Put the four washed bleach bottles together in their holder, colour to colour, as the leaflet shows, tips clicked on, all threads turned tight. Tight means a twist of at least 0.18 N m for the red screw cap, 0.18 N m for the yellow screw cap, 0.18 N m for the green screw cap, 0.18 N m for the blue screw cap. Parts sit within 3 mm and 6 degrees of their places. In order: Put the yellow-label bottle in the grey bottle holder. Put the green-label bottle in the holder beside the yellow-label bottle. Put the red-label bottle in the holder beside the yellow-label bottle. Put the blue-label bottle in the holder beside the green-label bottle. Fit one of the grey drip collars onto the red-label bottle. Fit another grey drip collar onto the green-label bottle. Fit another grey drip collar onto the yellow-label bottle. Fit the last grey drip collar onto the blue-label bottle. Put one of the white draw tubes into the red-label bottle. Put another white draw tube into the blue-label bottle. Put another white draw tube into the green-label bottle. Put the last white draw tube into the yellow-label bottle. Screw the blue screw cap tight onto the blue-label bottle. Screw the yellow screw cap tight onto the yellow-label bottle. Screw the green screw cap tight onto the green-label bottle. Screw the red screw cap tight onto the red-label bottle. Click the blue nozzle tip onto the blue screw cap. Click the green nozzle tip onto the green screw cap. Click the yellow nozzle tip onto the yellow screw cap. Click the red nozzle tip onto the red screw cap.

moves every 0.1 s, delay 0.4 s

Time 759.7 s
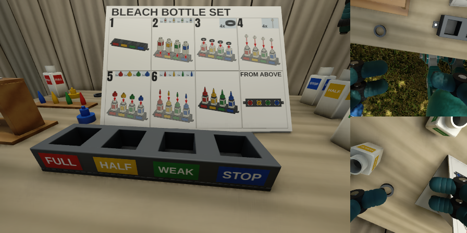C524 R594491324497600498416496446044t500468631i512529630m488529630e627440258 L424461282499600500600501500044t500532631i512471630m488471630e369431241 E500525

R515506506501498500500
R507503503
hold
hold
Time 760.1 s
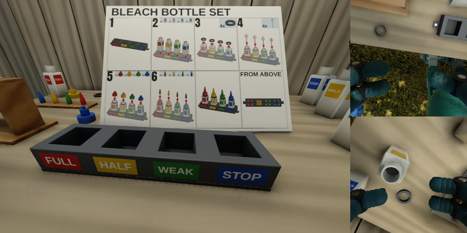C524 R607497329496600497419495441044t500469630i512529630m488530630e628442259 L424461282499600500600501500043t500531629i512471630m488471630e369430241 E500525

hold
R502508501t500506500i500495500m500495500
R504517502500500499500
R504523502t500503500i500499500m500498500
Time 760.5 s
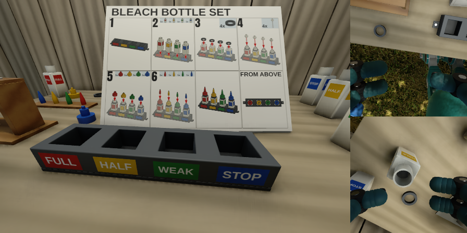C524 R609497330496600498420496440044t500469630i512530630m488530630e628443259 L424461282499600500600501500044t500531629i512470630m488470630e369430241 E500525

R503524502t500501499i500499500m500499500
R501522501500501500500i500497500m500497500
R500518500t500503500i500495500m500495500e499500502
R500510500t500504500i500495500e499498501
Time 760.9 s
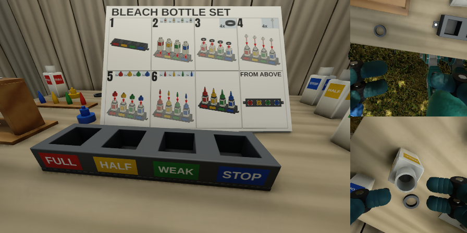C524 R610505331497600498420496440036t500473630i512526630m488526630e628444259 L424461282499600500600501500044t500531629i512470630m488470630e369430241 E500525

R500502500i500495500m500495500
Rt500503500i500495500m500495500
Rt500503500i500495500m500495500
Rt500501500i500495500m500500501
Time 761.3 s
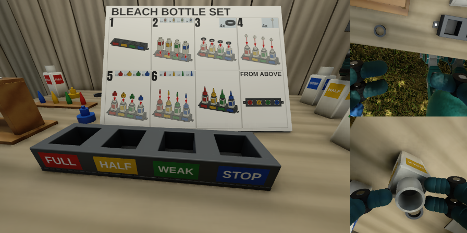C524 R610511331497600497419496441030t500476629i512522630m488522630e628445260 L424461282499600500600501500044t500531629i512470630m488470630e369430241 E500525

Rt500499500i500499500m500499500
Rt500503498i500498498m500497498
Rt500506497i500497498m500495497
R500499500t500503499i500499499m500498499
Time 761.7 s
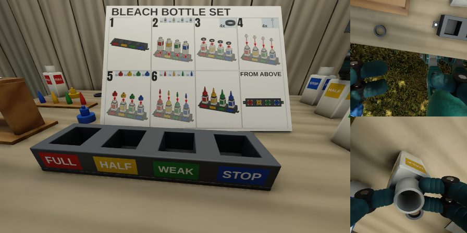C524 R611511331497600498419496441024t500478630i512518631m488519631e628445260 L424461282499600500600501500044t500531629i512470630m488470630e369430241 E500525

R498494499t500503499i500498499m500498499
R495487497500499500500t500503499i500497499m500497499
R486479491t500504498m500496499
R475472485500499500500t500506498i500495499m500495499
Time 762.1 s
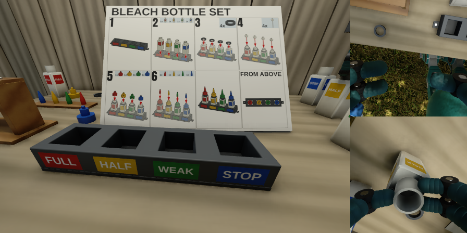C524 R611511331497600498419496441023t500478629i512517630m488518630e628445260 L424461282499600500600501500044t500531629i512470630m488470630e369430241 E500525

R466469480
R462469478499499500500t500506498i500494498m500494498
R459471477499499501500
R457474477499499501500t500507497i500493497m500493497
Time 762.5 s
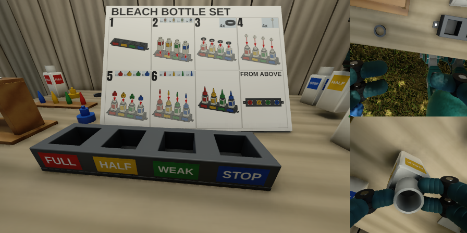C524 R603501326497600498420497440022t500479629i512517631m488518631e628443257 L424461282499600500600501500044t500531629i512470630m488470630e369430241 E500525

R456477477
R453480477500498501500e492488507
R452484478
R451488479499499501500
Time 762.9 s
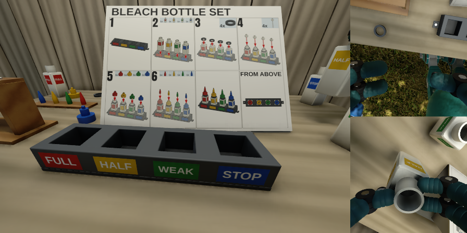C524 R587490318497600498421496439021t500479629i512517631m488518631e628439256 L424461282499600500600501500044t500531629i512470630m488470630e369430241 E500525

R450494480499499500500
R448498480500498500500
R448502480
R448505482499499501500e474491527
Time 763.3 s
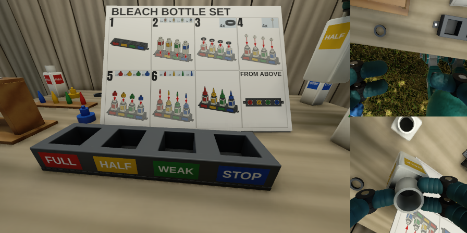C524 R566482308497600498422496438021t500479629i512517631m488517631e624435261 L424461282499600500600501500044t500531629i512470630m488470630e369430242 E500525

R448507482499499501500e470489527
R449509482500499501500e467489526
R449510483500499501500
R448511483500499501500
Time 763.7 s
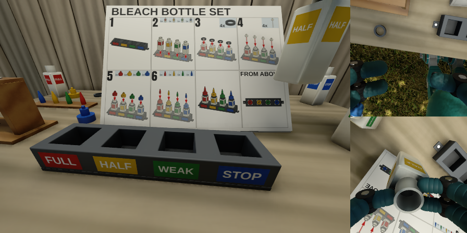C524 R544483300497600498423496436021t500479629i512517631m488517631e614431272 L424461282499600500600501500044t500531629i512470630m488470630e369430242 E500525

R448511483500498501500
R448511483e452494522
R448510483500499501500e449493518
R449509483500499501500e449496515
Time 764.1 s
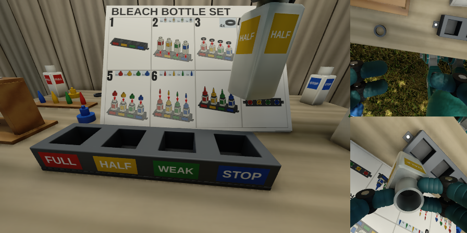C524 R521487292497600498424496435021t500479629i512517631m488517631e597427284 L424461282499600500600501500044t500531629i512470630m488470630e369430241 E500525

R450509483e449497511
R453509484500499501500e450499507
R463507487e461501504
R475505491500499501500e475500501
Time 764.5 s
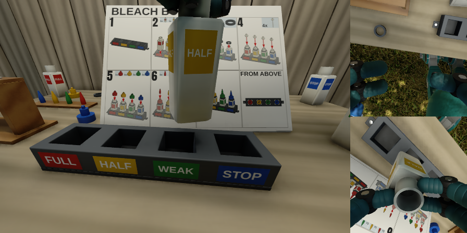C524 R499492285496600498426496433021t500479629i512517631m488517631e575425293 L424461282499600500600501500044t500531629i512470630m488470630e369430241 E500525

R488502496e488500500
hold
R500500500
hold
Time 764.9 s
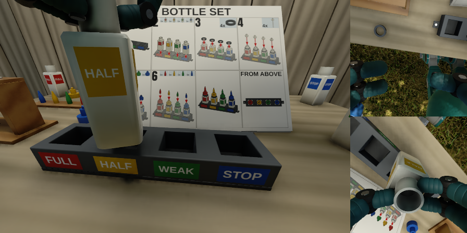C524 R482495279496600497427495432021t500479629i512517631m488517631e557425295 L424461282499600500600501500044t500531629i512470630m488470630e369430242 E500525

B500500499
B500504493
B501511482
B502518469
B503524458
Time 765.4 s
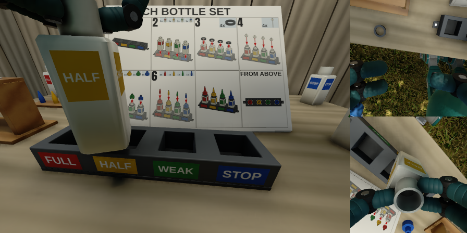C524 R481495279495600497427495432021t500479629i512517631m488517631e556425295 L424461282499600500600501500044t500531629i512470630m488470630e369430242 E500525

B504529450
B505532446
B505533443
B504531445
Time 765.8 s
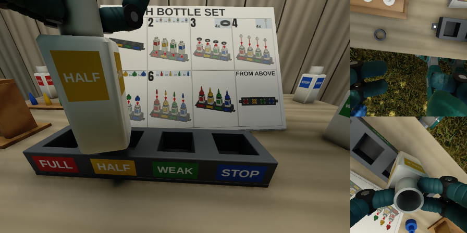C524 R481495279495600497427495432021t500479629i512517631m488517631e557425294 L424461282499600500600501500044t500531629i512470630m488470630e368430244 E500525

Ri500493496 B504528450
B503524458
B502518469
B501510481
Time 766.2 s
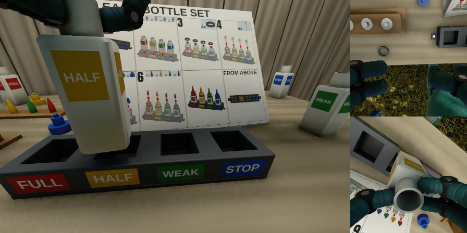C524 R481495279495600497427495432021t500479629i512517631m488517631e557425295 L424461282499600500600501500044t500531629i512470630m488470630e369430241 E500525

hold
hold
hold
hold
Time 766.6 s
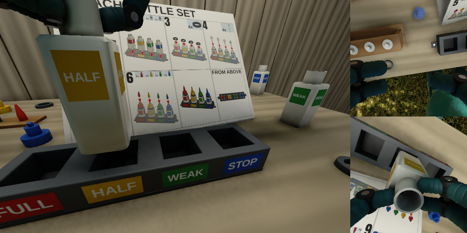C524 R481495279495600497427495432021t500479629i512517631m488517631e557425295 L424461282500600500600500500044t500531629i512470630m488470630e369430242 E500525

hold
hold
hold
R501508500500499500500
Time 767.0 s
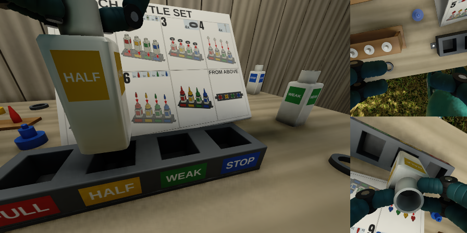C524 R481495279495600497427495432021t500479629i512517631m488517631e556425295 L424461282499600500600501500044t500531629i512470630m488470630e369430241 E500525

R501515500500498499500
R500517500
R500515500
R500516500
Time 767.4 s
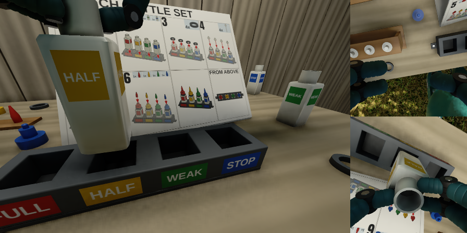C524 R481495279495600498427495432021t500479629i512517631m488517631e556426295 L424461282499600500600501500044t500531629i512470630m488470630e369430241 E500525

R500517500
R500511500
hold
hold
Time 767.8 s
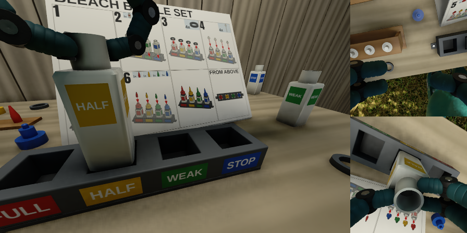C524 R482502279496600497428495431021t500479629i512517631m488517631e555429297 L424461282499600500600501500044t500531629i512470630m488470630e369430241 E500525

hold
L500500501
L499499504500499499500
L498498509500496499500
L496497515500493498500
L493496521500491497500
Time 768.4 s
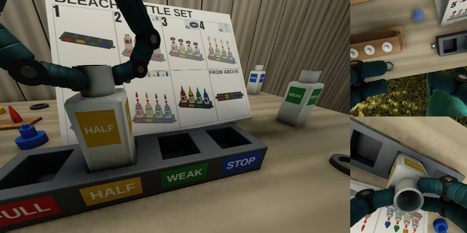C524 R482506279496600497428495431021t500479629i512517631m488517631e555431298 L424461282499600500600501500044t500531629i512470630m488470630e369430242 E500525

Rt500507498i500492496m500492496 L490496527501488497500
L486497533501486497500
L482498537500483496500
L478500541500481496500e503503513
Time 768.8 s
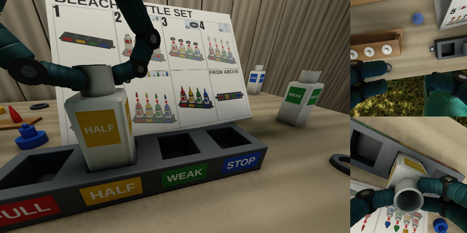C524 R482506279496600497428495431021t500479629i512517631m488517631e555431298 L422460288503600500600497509044t500531629i512470630m488470630e370430243 E500525

L473502543501479497500e503505515
L467506544500478497500e504504515
L462510542500477498500e504505515
L457515540499475499500e503509515
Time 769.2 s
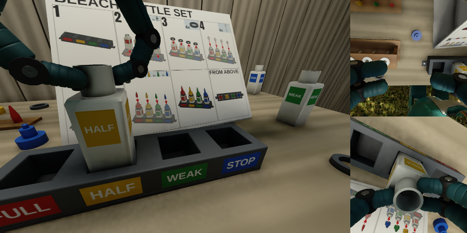C524 R482506279496600497428495431021t500478630i512516631m488517631e555431298 L415459304508600502594492533044t500531629i512470630m488470630e371430248 E500525

L453519536499474500500e503509515
R500500500 L451522531498475501500e503510513
L449524525498475502500e503510515
L449526519498476503500e502512513
